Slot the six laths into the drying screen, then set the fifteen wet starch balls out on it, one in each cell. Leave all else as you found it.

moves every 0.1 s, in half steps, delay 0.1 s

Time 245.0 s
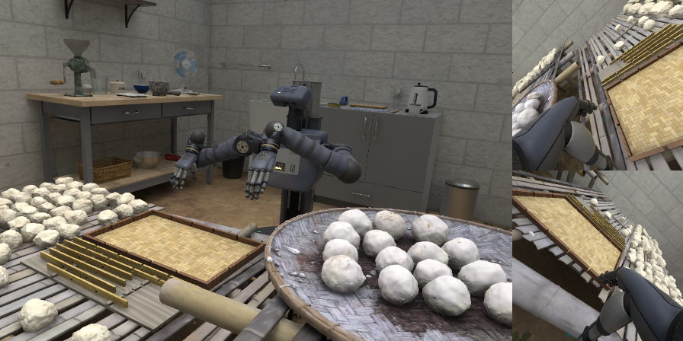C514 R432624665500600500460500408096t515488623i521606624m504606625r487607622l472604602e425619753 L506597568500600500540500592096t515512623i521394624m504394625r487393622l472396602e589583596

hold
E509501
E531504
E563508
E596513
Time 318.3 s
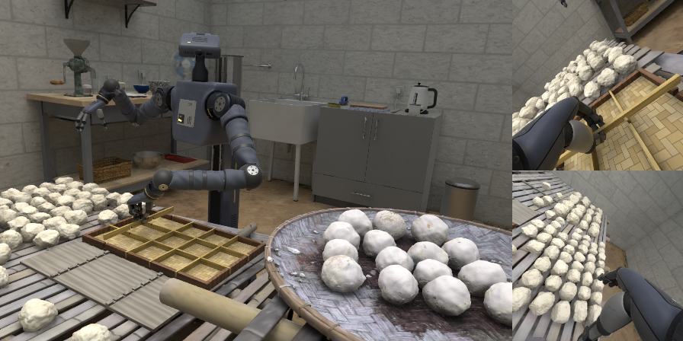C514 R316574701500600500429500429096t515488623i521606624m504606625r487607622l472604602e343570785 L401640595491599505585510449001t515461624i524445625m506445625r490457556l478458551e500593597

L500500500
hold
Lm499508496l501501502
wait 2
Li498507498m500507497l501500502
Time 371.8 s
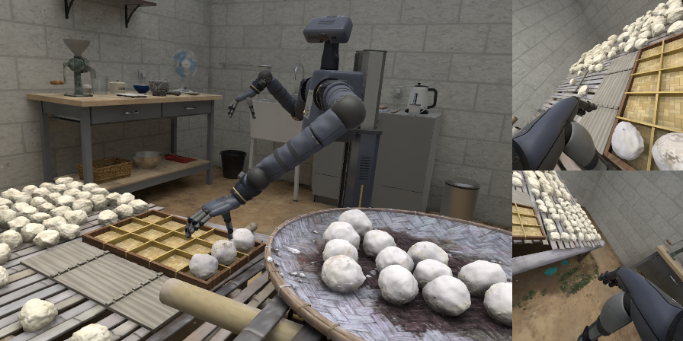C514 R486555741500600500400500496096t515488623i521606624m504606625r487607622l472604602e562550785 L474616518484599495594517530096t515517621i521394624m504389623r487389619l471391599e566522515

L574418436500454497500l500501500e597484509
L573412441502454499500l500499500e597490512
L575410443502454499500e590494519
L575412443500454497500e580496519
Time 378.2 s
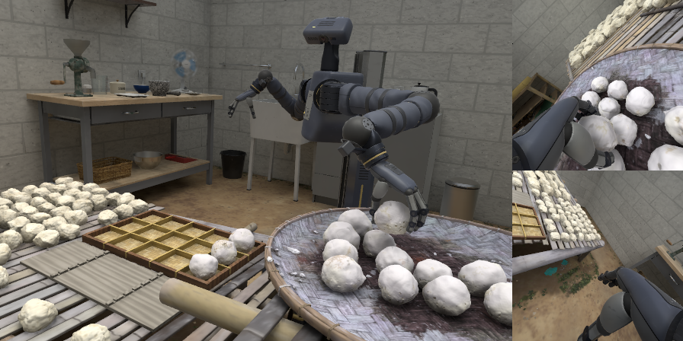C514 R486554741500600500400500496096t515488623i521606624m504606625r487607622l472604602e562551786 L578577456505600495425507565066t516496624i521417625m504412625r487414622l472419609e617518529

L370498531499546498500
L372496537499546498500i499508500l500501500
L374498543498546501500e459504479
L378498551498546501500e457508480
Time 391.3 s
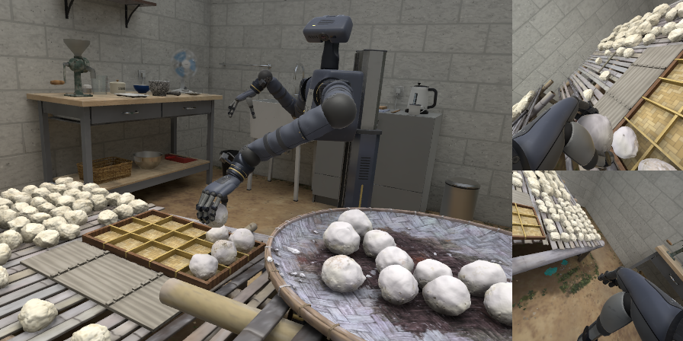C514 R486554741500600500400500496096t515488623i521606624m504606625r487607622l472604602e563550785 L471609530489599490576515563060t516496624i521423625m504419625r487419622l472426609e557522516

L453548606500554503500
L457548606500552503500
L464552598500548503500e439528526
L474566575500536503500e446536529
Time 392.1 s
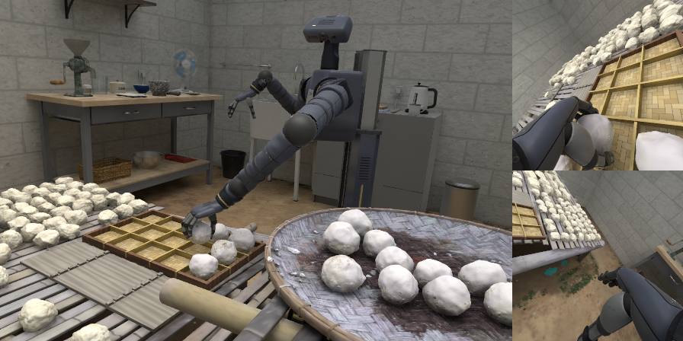C514 R486554741500600500400500496096t515488623i521606624m504606625r487607622l472604602e562550785 L458639561483599497597517515060t516496624i521423625m504419625r487419622l472426609e533538526

L502544499498500501500
L502528499
L500510500
hold
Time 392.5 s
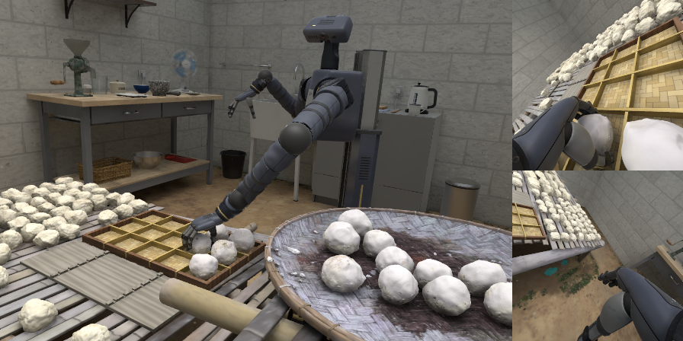C514 R486554741500600500400500496096t515488623i521606624m504606625r487607622l472604602e562550785 L458648561483598497597517515060t516496624i521423625m504419625r487419622l472426609e531545530

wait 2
Lt499489500i499504500m500503500r501500500l500498500
L500492500t499502500i500489500m500490500r500488500l500486498
L500472500t499514498i500473498m500477499r500478499l500473494
L500446500t500520496i500469495m500472496r500471496l500472492
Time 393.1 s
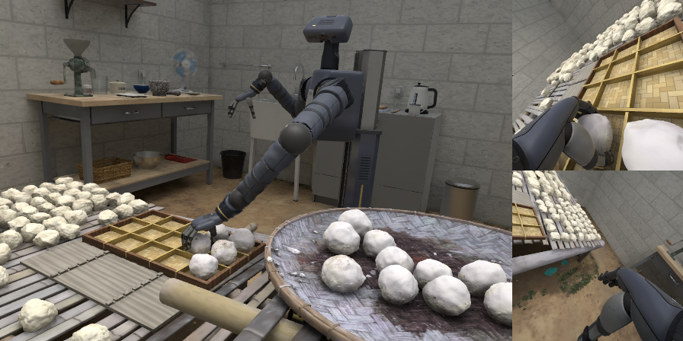C514 R486554741500600500400500496096t515488623i521606624m504606625r487607622l472604602e562550785 L458647561483598497597517515066t516497624i521418626m504413626r487413622l472418609e531545530

L502420499t500518496i500475495m500477496r500479496l501482492
L502402493500498500500t500512496m500488497r500488496l501490494e526436468
L514398472502490499500
L526406445502480499500
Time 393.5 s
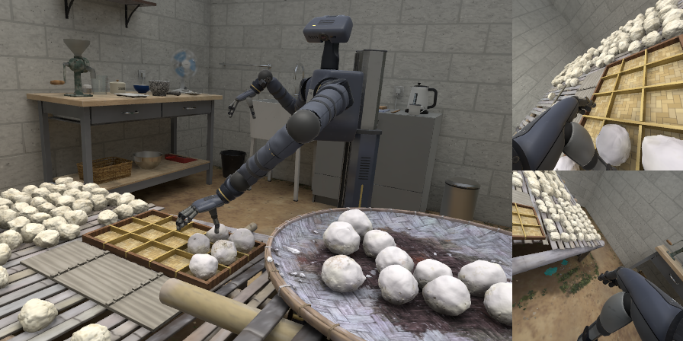C514 R486554741500600500400500496096t515488623i521606624m504606625r487607622l472604602e562550785 L458628560483598497597518517096t515517620i521387621m504387622r487387618l473395601e535535525

L540424417500472497500l499497498
L551438398500466497500
L557442393500464497500
L561436398502464499500l499496497
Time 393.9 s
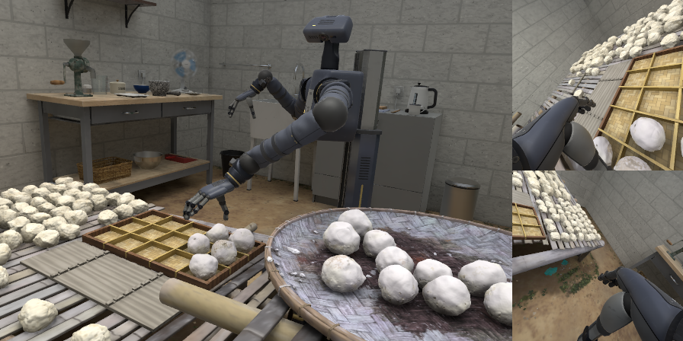C514 R486554741500600500400500496096t515488623i521606624m504606625r487607622l472604602e562550785 L468612541485599494591516538096t515519619i521387621m504387622r487386617l473393600e552525517

L564432403502464499500
L566430405499464498500
L568430408500464497500
L570428411502464499500l499497498e594488508
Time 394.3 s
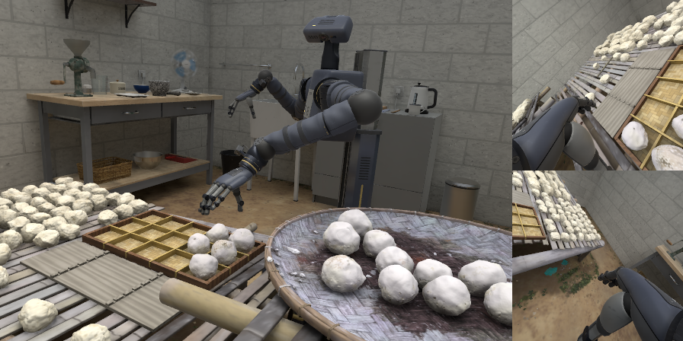C514 R487554741500600500400500496096t515488623i521606624m504606625r487607622l472604602e562550785 L482597520488599491578515561096t515519619i521387621m504387622r487386617l472391599e573519515

L574430413502464499500e591494514
L577434413500464497500e585498518
L582440412500464497500
L586450412502462499500
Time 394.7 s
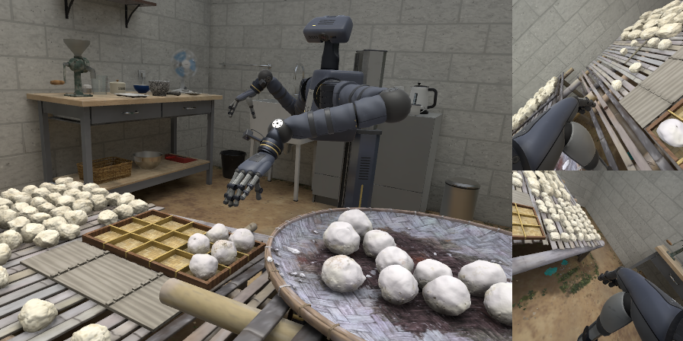C514 R487554741500600500400500496096t515488623i521606624m504606625r487607622l472604602e562550785 L499583501492599489559513580096t515519619i521387621m504387622r487386617l471389597e593517518

L592460410502460499500l500501500
L595472410502460499500
L599486412502460499500e544504522
L603494414502458499500l500499500
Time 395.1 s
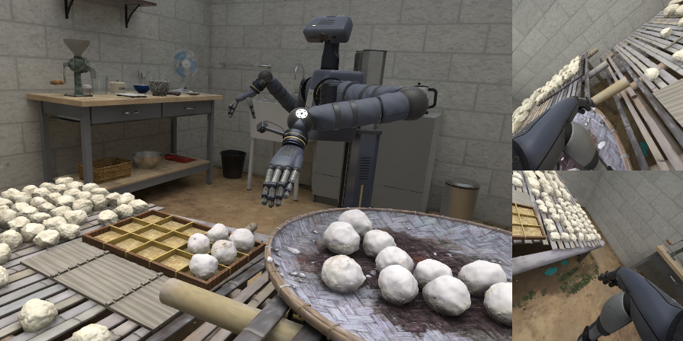C514 R487554741500600500400500496096t515488623i521606624m504606625r487607622l472604602e562550785 L519575481496599489533512594096t515519619i521387621m504387622r487386617l472390598e607515523

L607500416502458499500l501500500
L609500419502458499500
L611500425502458499500e529502518
L614498428500458500500l500499500
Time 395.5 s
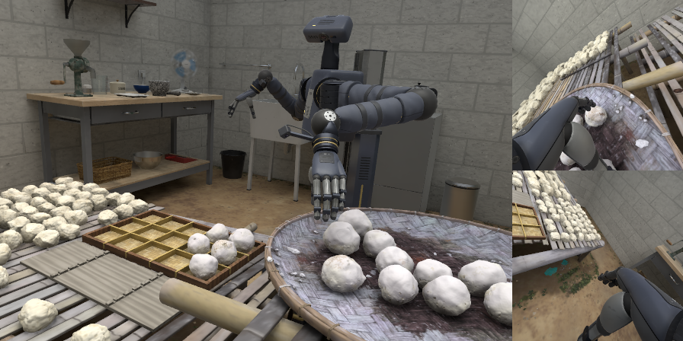C514 R486554741500600500400500496096t515488623i521606624m504606625r487607622l472604602e563550785 L543575464499600490502510600096t515519619i521387621m504387622r487386617l472390598e615515527

L617500433500458500500
L621500438502458499500
L620500443502460499500e514506509
L623498446500460500500
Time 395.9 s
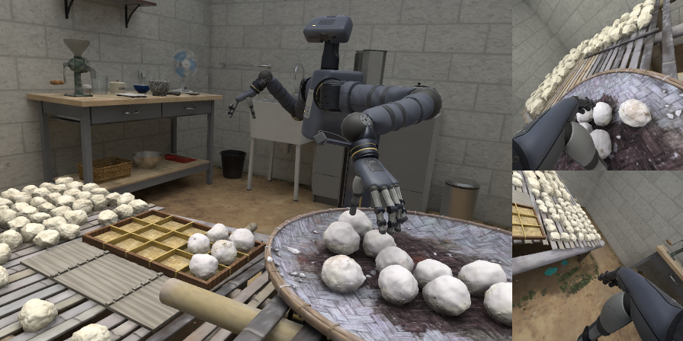C514 R486554741500600500400500496096t515488623i521606624m504606625r487607622l472604602e562550785 L568575449502600492471508595096t515519619i521387621m504387622r487386617l472389598e620515530

L626500451500458500500
L630500459503458500500
L630498466503458500500
L628498470500458500500
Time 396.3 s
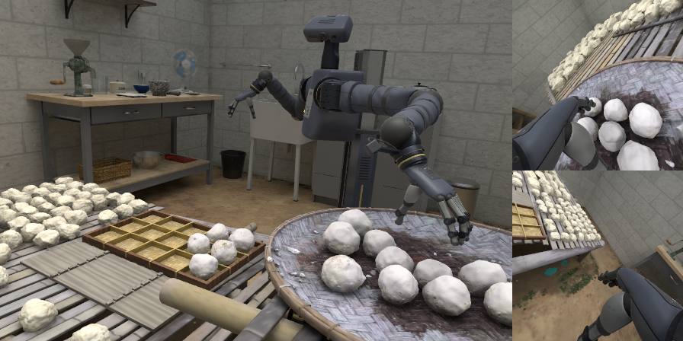C514 R486554741500600500400500496096t515488623i521606624m504606625r487607622l472604602e563550785 L596575439503600495443506582096t515519619i521387621m504387622r487386617l472389598e621516532

L620504476500462500500
L604512481500468500500
L566522487500480500500
L530530493499490498500
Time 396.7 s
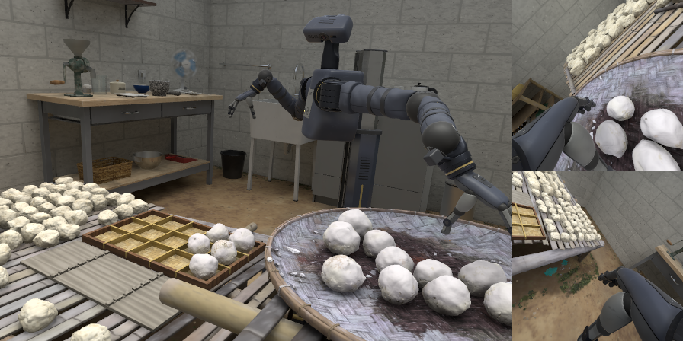C514 R487554741500600500400500496096t515488623i521606624m504606625r487607622l472604602e563550785 L621576435504600497423505564096t515519619i521387621m504387622r487386617l472389598e620518531

L509522498
hold
L498500501500500500500
hold
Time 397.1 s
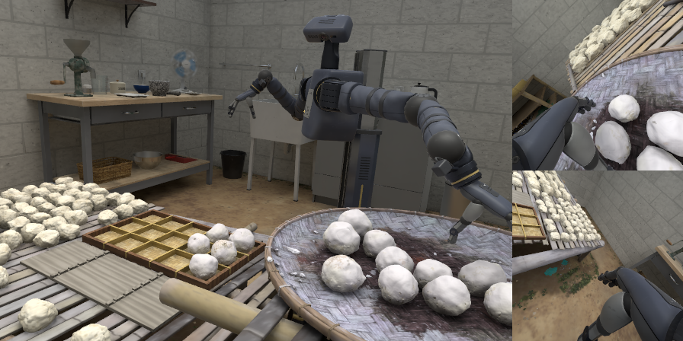C514 R486554741500600500400500496096t515488623i521606624m504606625r487607622l472604602e563550785 L623580434504600496422506562096t515519619i521387621m504387622r487386617l472389598e619520530

L500500500
hold
L500504500t500496502i500506503m500505502r500503502l500508506
L502528499499492498500t500489505i500514505m500513504r500511504l500514509
L503556498499486498500i500514504
